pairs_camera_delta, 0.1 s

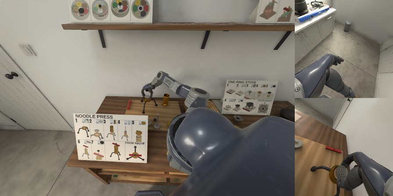R -1 -18 860, -1 77 64, -90 -29 33, 45, tips 15 16 124, 24 75 125, 6 76 125, -10 42 60, -22 40 54. L -557 314 17, -19 9 98, 70 -69 20, 96, tips 15 12 123, 21 -106 124, 4 -106 125, -13 -107 122, -28 -104 102. Base. Head -47 40. Camera 685, 0 -76 -65

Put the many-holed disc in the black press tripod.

R: position x=+0 y=+6 z=+4 grip=-15 thumb thumb_x=+0 thumb_y=+5 thumb_z=-1 index index_x=+0 index_y=-3 index_z=-1 middle middle_x=+0 middle_y=-2 middle_z=-1 ring ring_x=+0 ring_y=+0 ring_z=+0 little little_x=+0 little_y=+0 little_z=+0 | L: position x=+0 y=+0 z=+0 rotation rx=+0.0 ry=+0.0 rz=+0.0 | base forward=+0 left=+0 turn_left=+0.0 | head pan=+0.1 tilt=+0.0
